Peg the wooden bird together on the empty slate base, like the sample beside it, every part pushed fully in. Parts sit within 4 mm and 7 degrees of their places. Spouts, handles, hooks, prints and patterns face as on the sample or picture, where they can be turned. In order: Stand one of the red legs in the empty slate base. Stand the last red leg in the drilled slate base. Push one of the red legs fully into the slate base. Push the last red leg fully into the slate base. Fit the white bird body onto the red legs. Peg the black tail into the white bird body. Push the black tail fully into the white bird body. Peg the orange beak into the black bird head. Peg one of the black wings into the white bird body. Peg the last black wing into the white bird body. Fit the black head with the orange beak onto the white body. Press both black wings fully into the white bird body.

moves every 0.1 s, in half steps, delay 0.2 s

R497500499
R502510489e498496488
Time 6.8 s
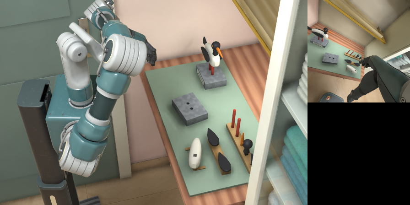C544 R480764579500600501600500496096t515488623i521606624m504606625r487607622l472604602e478700501

R511524473500496500500e501494474
R521538452500494500500e524500460
R526550436500492500500e559518451
R531560427500492500500e572530447
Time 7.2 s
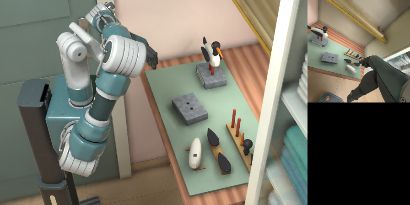C544 R481768575500600501600500497096t515488623i521606624m504606625r487607622l472604602e477699499

R533564427500492500500e554524443
R532562429500492500500
R529560428500492500500
R529560428500492500500
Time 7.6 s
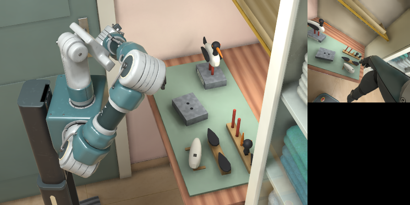C544 R488780561500600501600500503096t515488623i521606624m504606625r487607622l472604602e489703488

R531562427497492499500e542534438
R527554439497494499500e539536448
R520540455500496500500e528528458
R510522475500496500500
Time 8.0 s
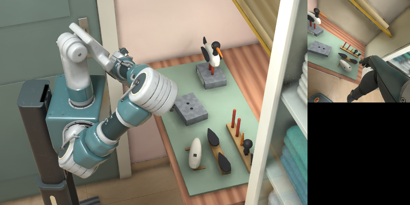C544 R495792546500600501600500509096t515488623i521606624m504606625r487607622l472604602e496708476

R501510491
hold
hold
hold
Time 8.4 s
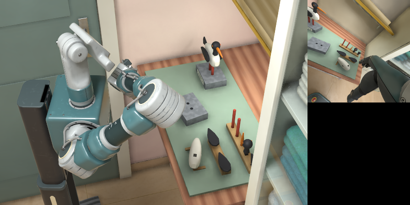C544 R497797541500600501599500511096t515488623i521606624m504606625r487607622l472604602e500712469

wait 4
R497498503
R497490503e499490503
R499474503e499476503
R499458503e500460500
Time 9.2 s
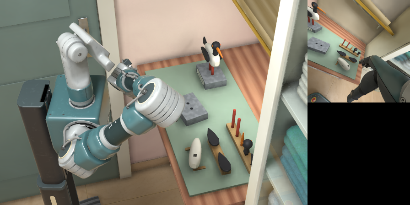C544 R497796541500600501599500511096t515488623i521606624m504606625r487607622l472604602e500712470

R499448503e499452496
R497442503e498450494
R497446503e499452496
R496452501e499454498
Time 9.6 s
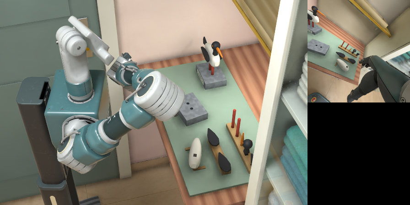C544 R497789541500600501599500511096t515488623i521606624m504606625r487607622l472604602e500705469

R498456501e500456500
R499454503e502456499
R499456503e503456501
R497464503e504456505
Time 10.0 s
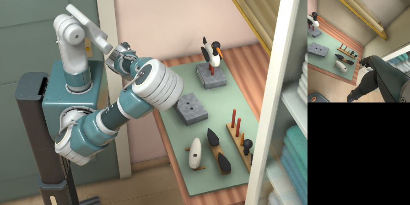C544 R497778541500600501599500511096t515488623i521606624m504606625r487607622l472604602e499695469

R496478501e505468507
hold
hold
hold
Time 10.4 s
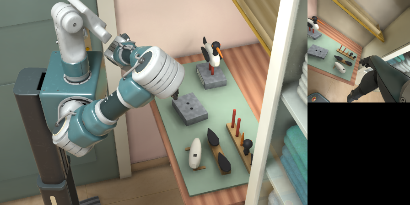C544 R497771542500600501599500511096t515488623i521606624m504606625r487607622l472604602e500687470

hold
hold
hold
B501505505
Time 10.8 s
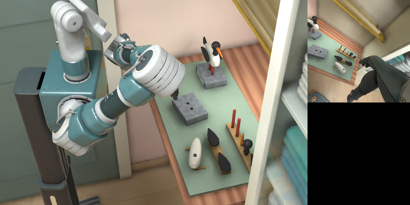C544 R497771541500600501599500511096t515488623i521606624m504606625r487607622l472604602e500687470

B504514514
B507526526
B510536536
B511545545
B513553552
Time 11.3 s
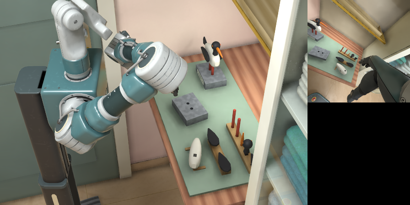C544 R497771547500600501599500514096t515488623i521606624m504606625r487607622l472604602e503687477

B514559558
B515562562
B514564564
B514565564
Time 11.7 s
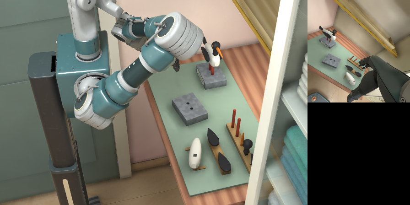C544 R498771578500600501596500528096t515488623i521606624m504606625r487607622l472604602e514686509

B514564563
B514560560
B513554555
B512547547
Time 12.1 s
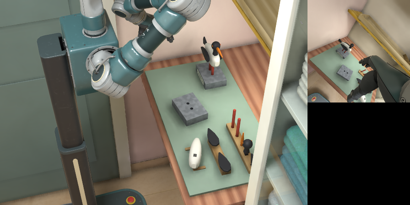C544 R493771616500600500589500545096t515488623i521606624m504606625r487607622l472604602e520686550

B510539539
B508529530
B505519520
hold
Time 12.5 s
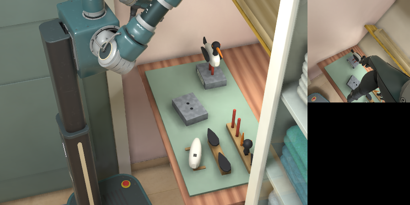C544 R484771645500600500582500557096t515488623i521606624m504606625r487607622l472604602e520686583

hold
hold
Rt500499500i500501500 B500501501
Rt500494498i500507497m500504498r500502499
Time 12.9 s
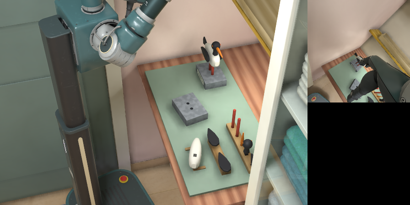C544 R481771651500600500580500560096t515488623i521606624m504606625r487607622l472604602e520686590

Rt500486493i500518490m500512493r500508496l500504497
Rt500481488i500521486m500519488r500514491l499511492
Rt500482486i500514488m500518486r500515489l498514488
Rt499490491i500509490m500512490r500515488l498515487
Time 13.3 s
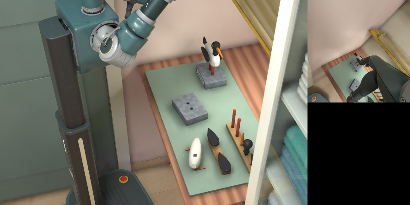C544 R481771651500600500580500560096t515481621i521612622m504611623r487610620l472605602e520686591

Rt500496494r500511491
Rt500499498
Rl499504495
Rl499504495
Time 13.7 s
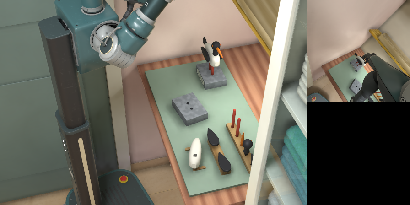C544 R481771651500600501580500560096t515464607i521629608m504630609r487629606l470620589e520686591

R497500503
R498500505501498502500
R497500510501496504500e520518501
R498500513504496505500e529528503
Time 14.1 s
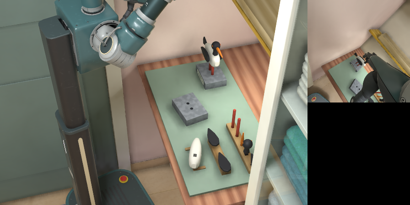C544 R481771651500600501580500560096t515464606i521630607m504630608r487631604l470623585e520686591

R498502518505494507500e534536505
R499502520507494508500e537542504
R500502523507494508500e544550503
R504502524510494509500e547560500
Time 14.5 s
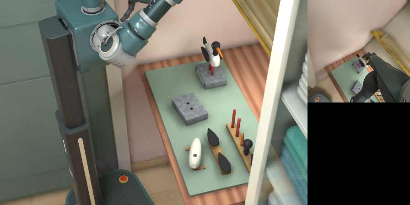C544 R481771654495600503578502563096t515464606i521630607m504630608r487631604l470624585e524691591

R508504527510494509500e551570499
R513504529512494510500e551578494
R517508530512494510500e550588493
R525510527514496510500e548596487
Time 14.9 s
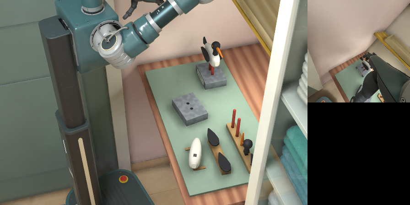C544 R482772659489599509575503566096t515464606i521630607m504630608r487631604l470624585e533703592

R530516525513500508500e546604486
R536520523513502508500e541610479
R541526519513504506500e532618478
R548532515513506506500e527624467
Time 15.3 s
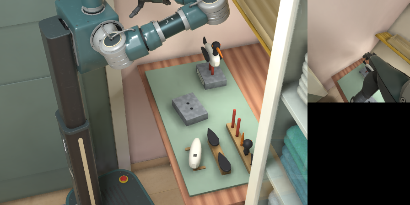C544 R488774665482597517574501568096t515464606i521630607m504630608r487631604l470624585e543721590

R552540509512510504500e521622463
R556548503510514503500e510622456
R558554496507516502500e497624456
R560562489502518499500e493618450
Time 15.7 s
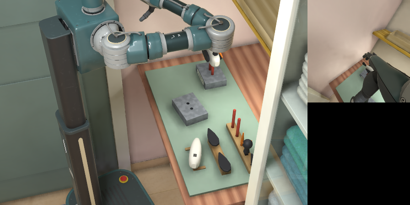C544 R499781668479594526577499564096t515464606i521630607m504630608r487631604l470624585e549745584

R558572479499520498500e483612447
R558576471497520497500e475606441
R552580462494520496500e468600439
R550582455492520494500e463590437
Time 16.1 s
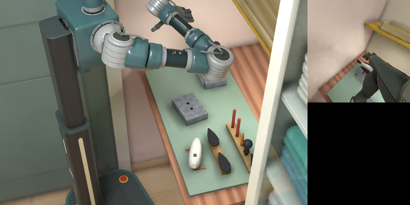C544 R512795665483594530585499553096t515464606i521630607m504630608r487631604l470624585e547769575

R543582448490520495500e458582436
R537582442485520495500e456572437
R531578438485518495500e453560440
R525574438483516493500e455552444
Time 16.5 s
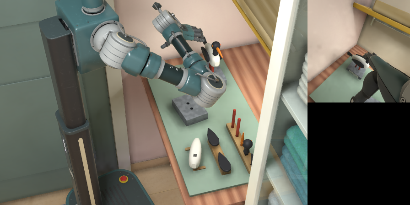C544 R522811654489596525591499541096t515464606i521630607m504630608r487631604l470624585e540788562

R520570436483516493500e456546448
R512564438483514493500e457538452
R509556442483512495500e460530455
R506546447483510495500e464522460
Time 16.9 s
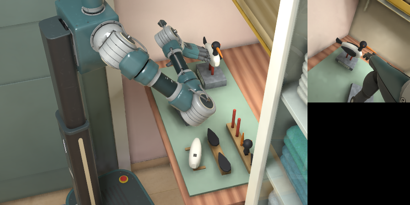C544 R528827641495599515595500531096t515464606i521630607m504630608r487631604l470624585e531799551

R504540452486508497500e471516466
R500532460488506496500e475514471
R499524468490504497500e481510477
R496516478493502498500e486506484
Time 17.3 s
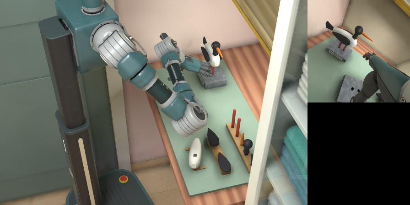C544 R529836630498600505597500525096t515464606i521630607m504630608r487631604l470624585e524804542

R498510488496502499500e492502490
hold
hold
hold
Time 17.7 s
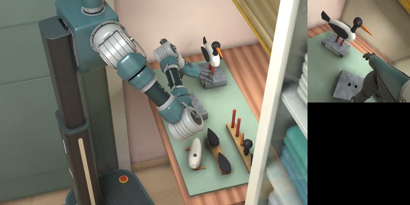C544 R530839625500600500597500523096t515464606i521630607m504630608r487631604l470624585e520806539

R496518501t500504505i500495505m500495505r500495505l502495506
R496540501t500510509i500489509m500489509r500489509l502491510
R496558499t500512509i500487510m500488510r500488510l501495505
R498562501t500507505i500497501m500499500r500493505l500497502
R498558501t500511505i500494502m500497499r500496503l500498502
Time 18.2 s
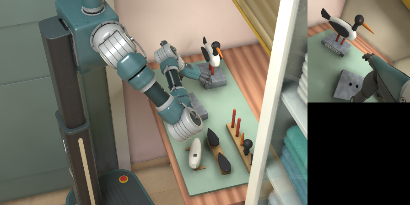C544 R530843625499600500597501523096t515468611i521625612m504625613r487626609l471618591e519807538

R498544501t500497498i500498502m500497502
R496528501t500497498i500499502
R496516501t500497499i500500501
Rt500504502i500497501m500499500
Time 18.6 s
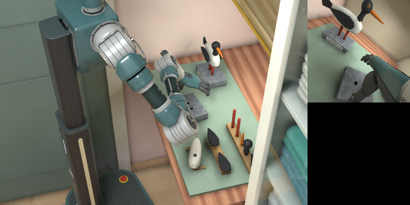C544 R530854625499600500597501523096t515479618i521616617m504619617r487618615l471615594e516809537

R498502501t501516506i500490504m500494501
R498500501t500499500i500501500m501500500
Rt500496499i500504499m500502500
Rt500493497
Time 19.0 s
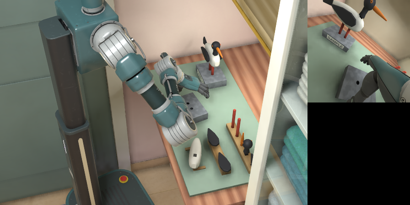C544 R530856625500600500597500523096t515481619i521613619m504615619r487617616l472614595e515809537

Ri500501499
hold
hold
hold
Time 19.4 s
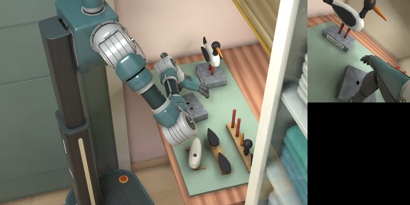C544 R530857625500600500597500523096t515477617i521616618m504617619r487617616l472614595e515809537

R498496484499502498500e504488482
R499492467499504498500e503480467
R499492467
R497496480
R497498492
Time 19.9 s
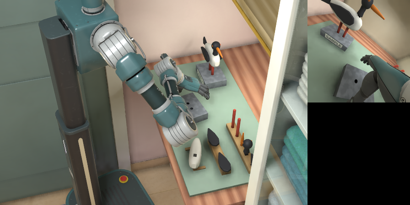C544 R530856622500600500598500522096t515477617i521616618m504617619r487617616l472614595e515808534

R499498496
R497498499500502500500
hold
R498500501500500500500
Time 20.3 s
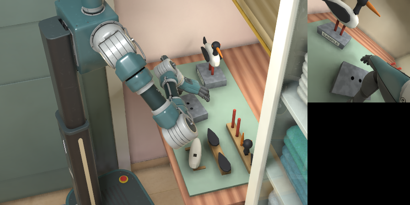C544 R530855619500600500598500521096t515477617i521616618m504617619r487617616l472614595e515806531

hold
hold
hold
R496510501
R497524503
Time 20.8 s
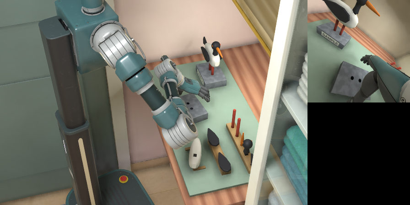C544 R530855619500600500598500521096t515477617i521616618m504617619r487617616l472614595e515806531

R497538503
R499542503500502500500
R498540501500508500500
R498532501500516500500
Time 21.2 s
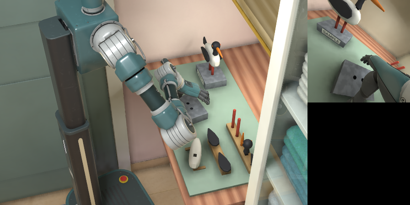C544 R530861619500600500598500521096t515477617i521616618m504617619r487617616l472614595e514807531

R500518500500526500500
R503508501500532500500e490520525
R503500501500536500500e491520529
R503498501499534498500l500501499
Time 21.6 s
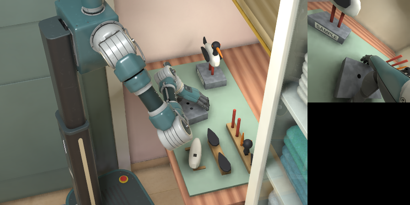C544 R530866619499600500600501507096t515477617i521616618m504617619r487617616l472614595e511811534

R503494501499522498500
R501488504500506500500t505500501l499500500
R499476504500494500500
R497462503500488500500t504501501
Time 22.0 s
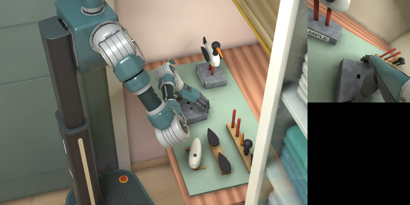C544 R531866619500600500599500490096t512477617i521616618m504617619r488618615l472614595e509815538

R496454501500490500500l500501499
R496452499t500501500
R496460501t499500499l500501499
R498472501
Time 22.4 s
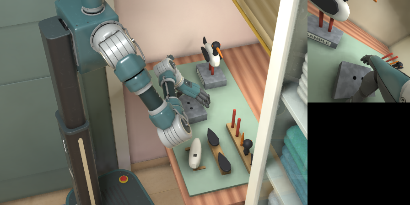C544 R531859619500600500600500496096t517477618i521616618m504617619r487618616l472613596e511813537

R498486501t499499500
hold
hold
hold
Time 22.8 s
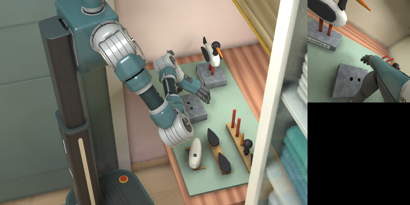C544 R531854619500600500600500496096t516477617i521616618m504617619r487618616l472612596e512812537

Ri500500501
Rt500503501i501497502m500498501r500492502l499500500
Rt500506503i502493504m501495503r500459501l501480509
Rt500509505i502491505m502492505r501433480l504446505
Rt500509505i502492505m502492505r502438457l507431476
Rt500505502i501496502m501494503r502468453l505453454
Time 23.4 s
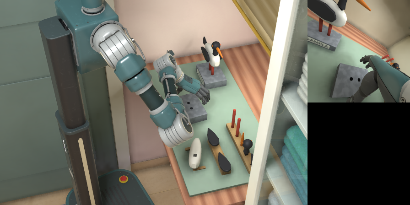C544 R531854619500600500600500496096t515481620i523612621m505614621r487587618l473598604e512812537

Rt500502501i500498501r501492472l502483463
Rl500500484
Rr501500498
Rr501500498l501500498
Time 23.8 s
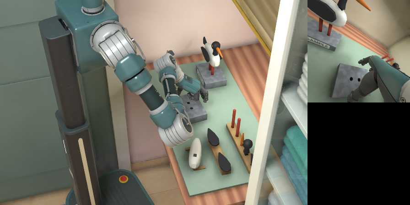C544 R531854619500600500600500496096t515487623i524604625m506607625r489540568l478538563e512812537

R506492492499492498500t500510501i500494501m500494500l501500498e513482483
R523478475499480498500t500512501i500488501m500489500r500500499
R541462455501470497500t500513501i500488500m500488500
R554454443501460497500t500509501i500489500m500488500
R560452436503454497500i500488500m500488500
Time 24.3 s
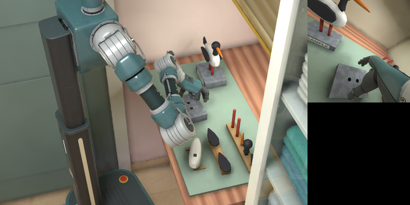C544 R533852617500600500600500502089t515495624i523598626m506600625r490540566l479539560e514809534

R561454434503452497500i500487500m500488500
R563458433503452497500t500503498i500488500m500488500
R563462433501452497500t500507499i500488500m500488500
R567466432501450497500t500510500i500488500m500488500
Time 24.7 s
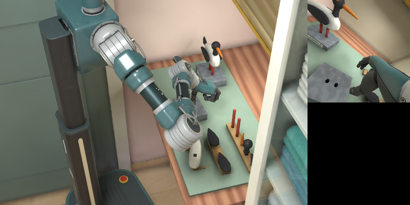C544 R545843604502600501595498531064t515504625i523582625m506584625r490540566l479539560e517787513

R567470432504450499500t500512500i500490500m500488500
R564474435503452497500t500511500i500495500m500495500
R554482444503460497500t500511500i500497500m500496500
R546488452503464497500t500511500
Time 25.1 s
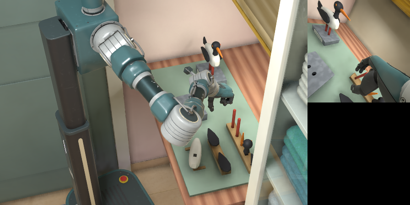C544 R558837590502600502578497562038t515515625i523567626m506569625r490540566l479539560e514763499

R543490455503468497500t501511498i499493499m500492498r500500499l500500499
R542490457501468497500t500502500i500499500m500499500r499500500l500501500
R533494467501474497500t500501500i501501500l500500501
R520496480502482499500t499499501r500500501l500500501
